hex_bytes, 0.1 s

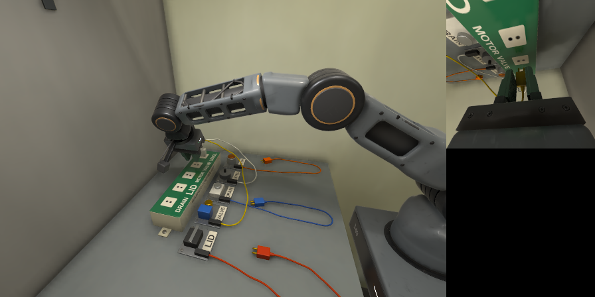R -107 319 549, 14 88 45, -96 0 30, 20. Base. Camera 424, -2 48 88, 100 4 0

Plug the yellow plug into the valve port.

800800800800800800FD9800800800
